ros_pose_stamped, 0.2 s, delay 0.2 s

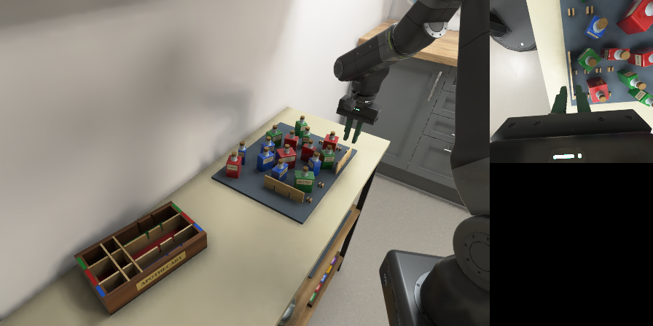R 225 -498 114, 0 0 -100, 90 -44 0, 16. Base. Camera 432 375 638, 10 -79 -61, -99 -16 4
pose: {position: {x: 0.2254, y: -0.4982, z: 0.1137}, orientation: {x: 0.847, y: 0.531, z: 0.001, w: 0.001}}
gripper: {position: 0.0158}
base: {forward: 0.0000, left: 0.0000, turn_left: 0.000}

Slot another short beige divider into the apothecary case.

pose: {position: {x: 0.2246, y: -0.4982, z: 0.0641}, orientation: {x: 0.847, y: 0.531, z: 0.001, w: 0.000}}
base: {forward: 0.0001, left: 0.0001, turn_left: 0.000}
